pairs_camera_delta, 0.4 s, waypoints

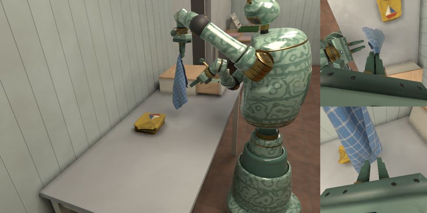R 200 -136 1461, -63 44 64, 49 -41 77, 20. L 130 -306 1413, 4 92 39, -61 -29 74, 2. Base. Camera 1558, -9 -90 -43

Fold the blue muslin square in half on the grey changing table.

R: position x=-9 y=-4 z=-1 rotation rx=+1.1 ry=+10.8 rz=+5.4 grip=+3 | L: position x=+0 y=+0 z=+0 rotation rx=+0.0 ry=-0.1 rz=+0.0 grip=-2 | base forward=+0 left=+0 turn_left=+0.0
